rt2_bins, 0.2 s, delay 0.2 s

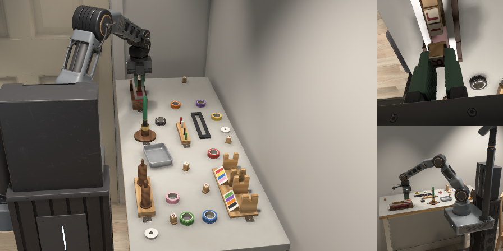R 483 -244 949, 0 0 -100, 2 -100 0, 14. Base. Camera -1121 -160 1729, 84 -15 -52, -15 -99 5

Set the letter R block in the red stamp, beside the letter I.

0 128 128 128 128 128 128 255 128 128 128
